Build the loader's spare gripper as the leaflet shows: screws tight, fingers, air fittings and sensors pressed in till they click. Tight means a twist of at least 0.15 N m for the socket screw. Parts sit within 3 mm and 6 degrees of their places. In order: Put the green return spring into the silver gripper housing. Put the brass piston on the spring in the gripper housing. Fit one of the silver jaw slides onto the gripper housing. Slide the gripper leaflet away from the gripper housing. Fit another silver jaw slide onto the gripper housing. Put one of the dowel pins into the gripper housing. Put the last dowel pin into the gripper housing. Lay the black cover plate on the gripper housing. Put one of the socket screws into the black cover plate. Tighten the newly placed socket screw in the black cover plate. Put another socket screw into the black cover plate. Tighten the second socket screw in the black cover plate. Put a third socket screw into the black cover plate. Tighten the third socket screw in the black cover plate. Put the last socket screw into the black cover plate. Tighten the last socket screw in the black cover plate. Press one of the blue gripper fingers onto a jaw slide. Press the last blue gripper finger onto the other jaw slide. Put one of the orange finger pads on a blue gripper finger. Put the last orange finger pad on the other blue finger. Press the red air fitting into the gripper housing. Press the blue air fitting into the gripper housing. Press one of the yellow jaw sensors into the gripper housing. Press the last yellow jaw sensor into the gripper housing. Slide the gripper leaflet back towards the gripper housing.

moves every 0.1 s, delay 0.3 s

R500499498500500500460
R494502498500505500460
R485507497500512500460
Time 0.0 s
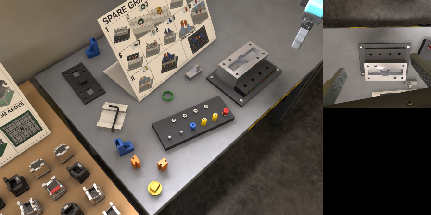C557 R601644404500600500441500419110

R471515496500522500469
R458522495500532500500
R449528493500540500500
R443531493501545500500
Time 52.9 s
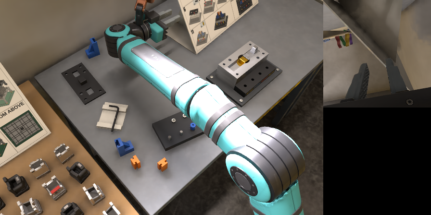C557 R514667453574512566433499575030

R478511484486513520500
R477512482486514522500
R476512482487515523500
R475512482487515523500
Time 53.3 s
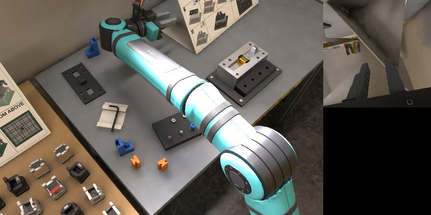C557 R509670450577529557441500581027

R474511483488515524500
R474511483489515525500
R474511483490515525500
R474510483491515525500
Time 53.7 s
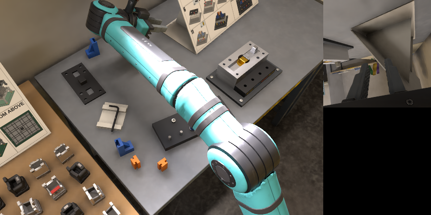C557 R502673445575553540453499588027

R473510484492515525500
R472510485493515526500
R472509487494515527500
R471509490496515527500
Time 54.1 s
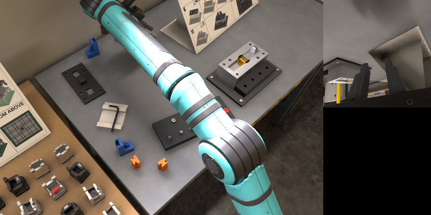C557 R493678439559578519471499596027

R472508495497516527500
R472507499498517527500
R474506506499518527500
R475505512501518526500
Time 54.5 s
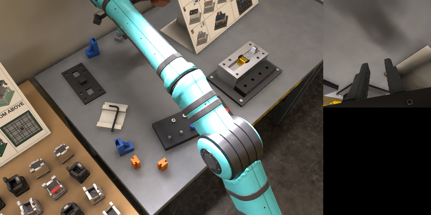C557 R483682436535593506488499599027

R477504521502519526500
R478503528504519526500
R478501535505519526500
R479500540507519526500
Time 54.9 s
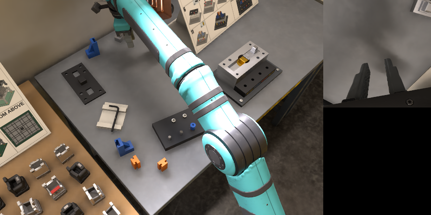C557 R475684437511599500505499600027

R480499543508519526500
R481500544509518524500
R484501541509516521500
R486503535508513517500
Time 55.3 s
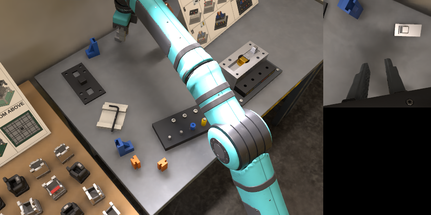C557 R467685449479598507529499596027

R491507524507510512500
R495510515505506508500
R499508507
hold
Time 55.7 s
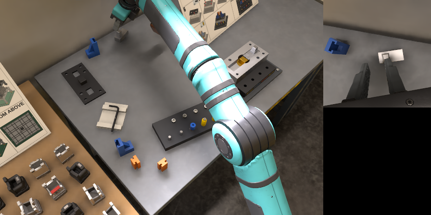C557 R461686462460589520545500589027

hold
hold
hold
R501505499
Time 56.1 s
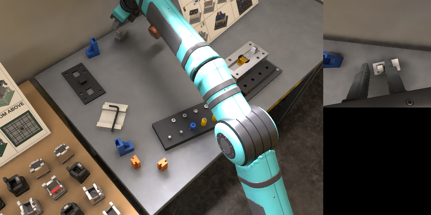C557 R460689465456587524548500588027

R501512499
R501518499
R501520499
R501518499
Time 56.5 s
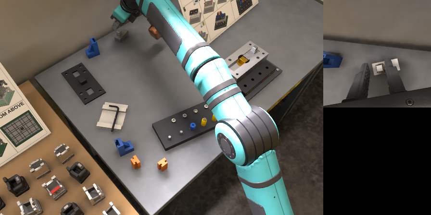C557 R460691465456587525548499588027

R501514499
R501508498
R500503498
hold
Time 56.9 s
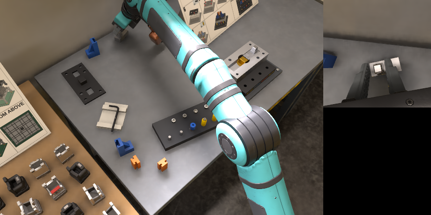C557 R460697465456587525548499588027

hold
hold
hold
R501498499500500500473
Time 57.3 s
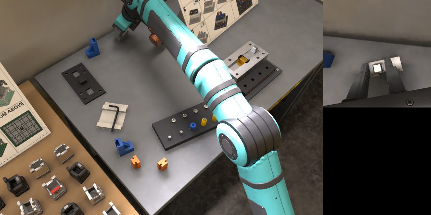C557 R460698465456587525548499588027

hold
hold
hold
hold
hold
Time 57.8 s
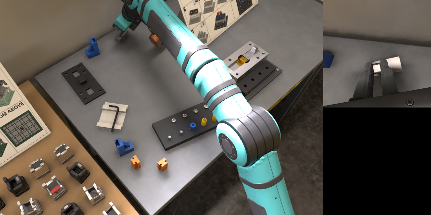C557 R460698465456587525548500588014

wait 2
R500492499
R500481499
R503465497
R508450493500501500500
R518444486500502500500
R529446478500503500500
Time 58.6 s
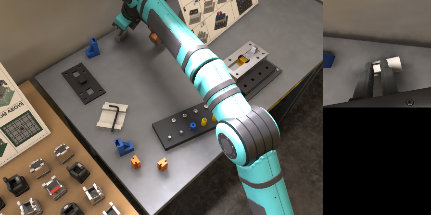C557 R460695465457587524548500587014

R541457470501503501500
R551467464501504501500
R557479460501505500500
R560488458500505499500
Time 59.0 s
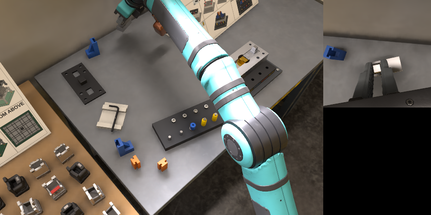C557 R468678460457587526551500586014

R561494457500505499500
R561497457500505499500
R563498459500506500500
R563498460500506499500
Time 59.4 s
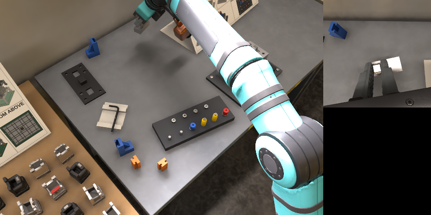C557 R485674449458586528555499584014

R564498462499506499500
R565497463499506499500
R566497466500506500500
R568497468500507500500
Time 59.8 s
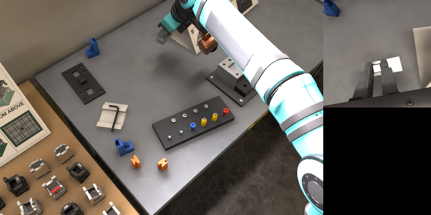C557 R505674436460586531560499580014

R569498471500507499500
R570498474500507499500
R570498477500507499500
R570499479500508500500
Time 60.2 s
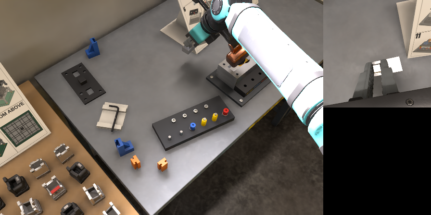C557 R527674425462586533566500575014

R565502482500507500500
R555505485500506499500
R540508489500504499500
R524511493500503499500
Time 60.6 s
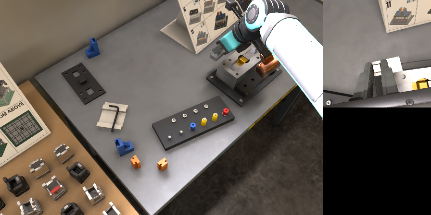C557 R552674417465586537572500569014

R512509496
hold
R501501498
hold
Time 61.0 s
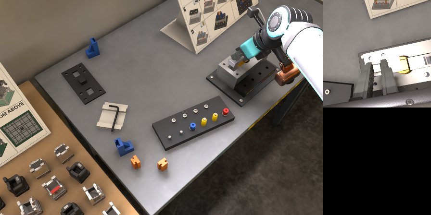C557 R562677415467587538575499566014

hold
R500498499
R500500498
R500502498
R500503498
R500504498
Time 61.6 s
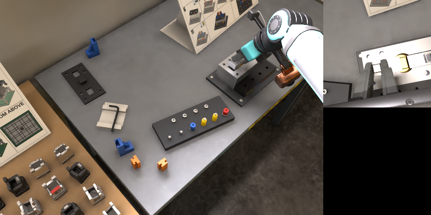C557 R563679415468587538575499566014

R500504498
R500504498
R500504499
R500504499
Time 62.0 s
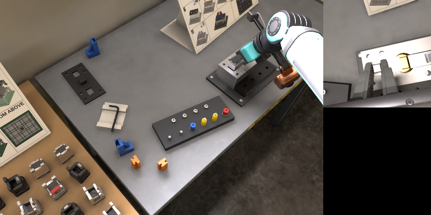C557 R563680415467587538575499566014

R500505499
R501504498
R501504498
R501503498
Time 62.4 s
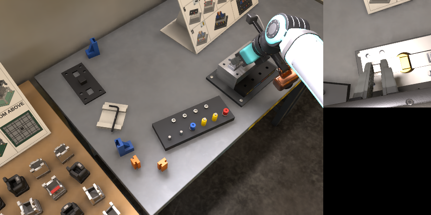C557 R563683415467587538575499566014

R500504499
R500503499
hold
hold
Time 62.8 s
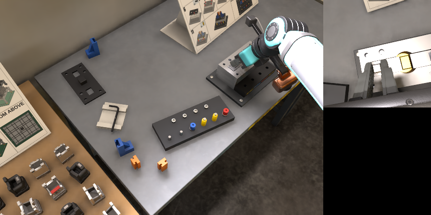C557 R563684415467587538575499566014

R500500498500500500512
hold
hold
hold
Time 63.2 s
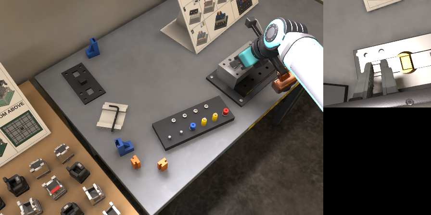C557 R563685415467587538575499566014

R501497499
R501489499
R500479499
R500473498
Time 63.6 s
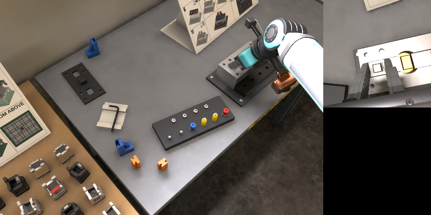C557 R563686414467587538575499566026

R498472497500499500500
R492477489498493498500
R484483480497486496500
R473488466495476494500
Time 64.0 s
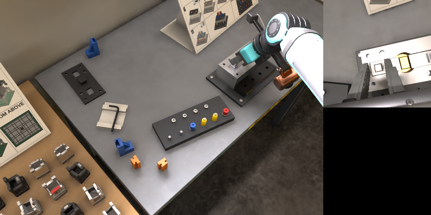C557 R563679414467587538575499566026

R466493455494468492500
R461495448493462490500
R459497445494460488500
R458498444495459487500
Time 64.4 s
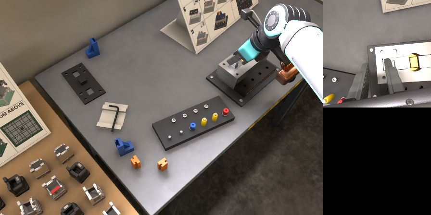C557 R556675406466590526559499581026

R459498444496459487500
R459499444498459487500
R460501445499459487500
R460504446501459487500
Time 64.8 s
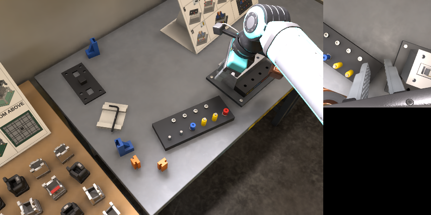C557 R542674388472596506517498599026

R461508448503459487500
R462515451504460488500
R464521454505463489500
R471529463504470492500
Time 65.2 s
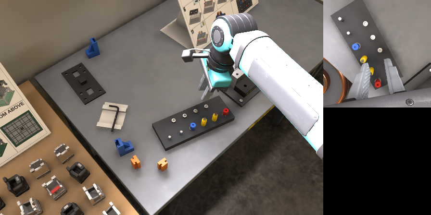C557 R531675373484599497476499597026

R479532473504479494500
R488531484502488497500
R494524492501494499500
R498514496
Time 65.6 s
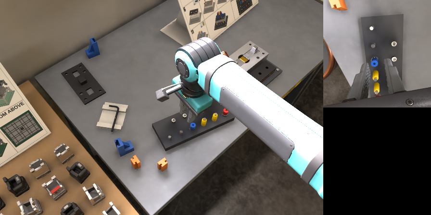C557 R519684358498600499438499578026

hold
R501501499
hold
hold
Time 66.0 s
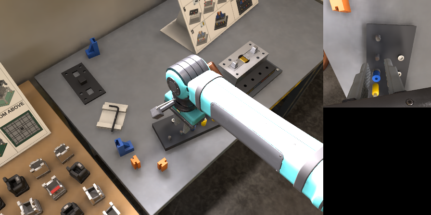C557 R517691356499600500434500575026

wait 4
R500506499501500500497
R500513499
R500520499
R501523499
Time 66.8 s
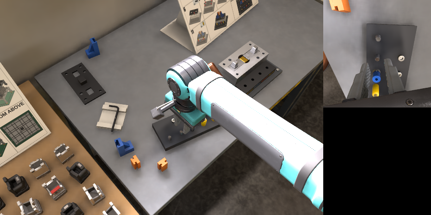C557 R517691356499600500434499575025

R501520499
R501516499
R500509499500500500500
hold
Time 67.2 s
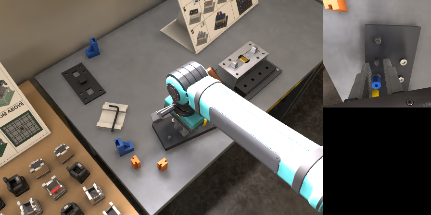C557 R517698356499600501434499575023

hold
hold
R501499499500500500477
hold
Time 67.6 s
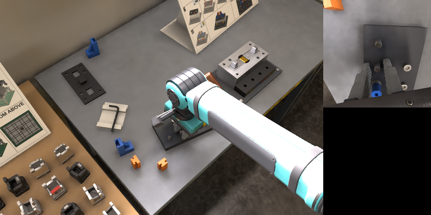C557 R517701356499600501434499575023

hold
hold
hold
hold
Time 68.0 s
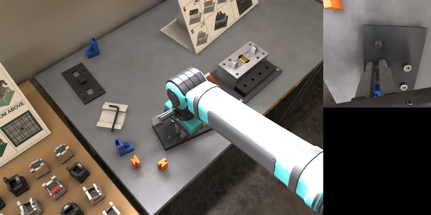C557 R517701356499600501434499575009

R500497499
R500488499
R500476499
R501460500
R503448502
R507444509
R513447518
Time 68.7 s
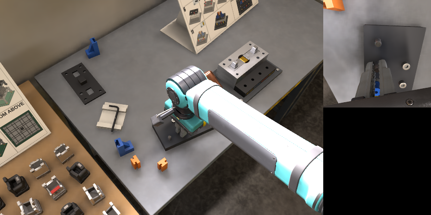C557 R517698356499600500434499575009

R521456531
R529464541
R535473550
R538481554
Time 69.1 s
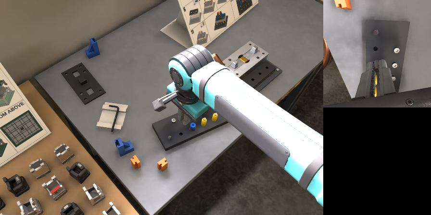C557 R519682359499600501434499575009

R539489556
R540493556
R540497557
R540499557
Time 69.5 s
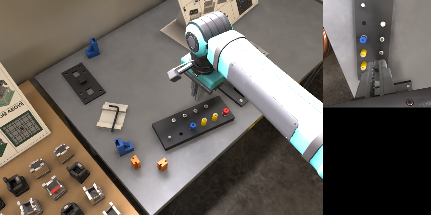C557 R530671376499600500434499575009

R540502557
R540504557
R539508556
R537513553
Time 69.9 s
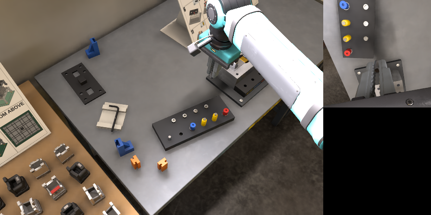C557 R543670395499600500434499575009

R531520545
R525524534
R515524520
R508521509
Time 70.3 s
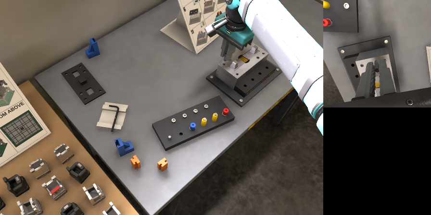C557 R554673412499600500434499575009

R503513502
R501506500
hold
hold
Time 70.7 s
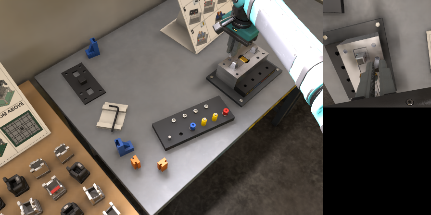C557 R561682421499600500434499575009

hold
hold
R500500498
R500502498
R500503498
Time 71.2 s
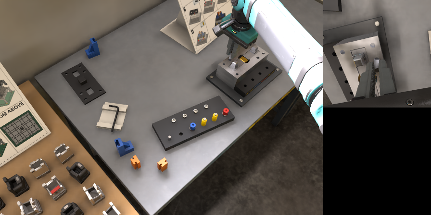C557 R561683421499600500434499575009

R500504499
R500504499
R500505499
R500505499
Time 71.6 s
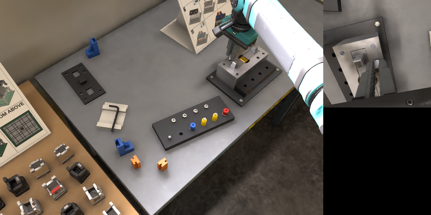C557 R561684421499600500434499575009

R500505499
R500505499
R500504499
R500503499
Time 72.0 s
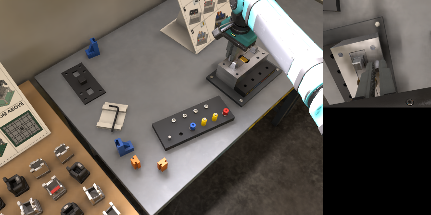C557 R561686421499600500434499575009

hold
hold
R500500499500500500515
hold
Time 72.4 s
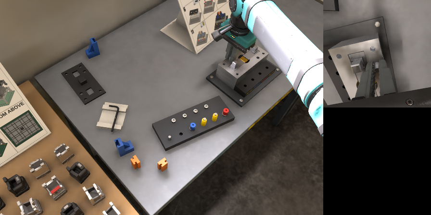C557 R561688421500600500434499575009

hold
hold
R501496498
R501488498
